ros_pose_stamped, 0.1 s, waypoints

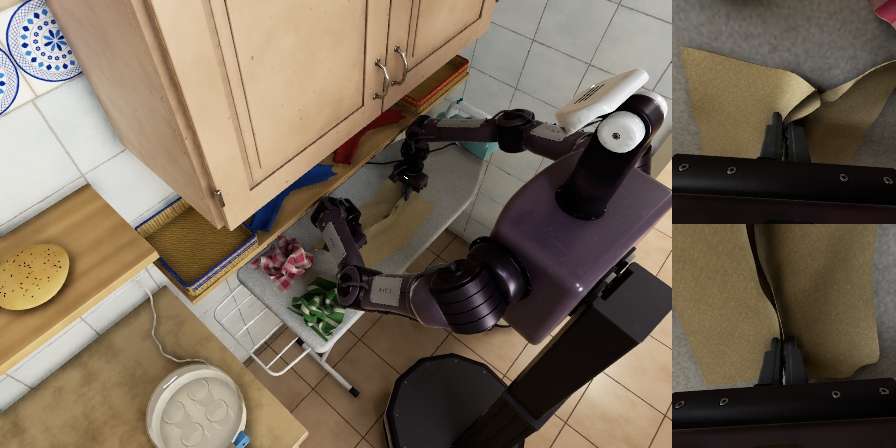R 575 -197 893, -1 8 -100, 99 14 0, 3. L 531 88 893, 2 -9 -100, 99 14 1, 3. Base. Camera -73 606 2140, 46 -36 -81, -63 -78 -2
right_pose: {position: {x: 0.5750, y: -0.1967, z: 0.8934}, orientation: {x: -0.655, y: -0.755, z: -0.027, w: 0.032}}
right_gripper: {position: 0.0028}
left_pose: {position: {x: 0.5311, y: 0.0883, z: 0.8934}, orientation: {x: 0.655, y: 0.755, z: -0.026, w: 0.035}}
left_gripper: {position: 0.0032}
base: {forward: 0.0000, left: 0.0000, turn_left: 0.000}

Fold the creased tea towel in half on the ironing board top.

right_pose: {position: {x: 0.5755, y: -0.1965, z: 0.8890}, orientation: {x: -0.653, y: -0.756, z: -0.029, w: 0.032}}
right_gripper: {position: 0.0012}
left_pose: {position: {x: 0.5304, y: 0.0893, z: 0.8904}, orientation: {x: 0.654, y: 0.755, z: -0.031, w: 0.034}}
left_gripper: {position: 0.0045}
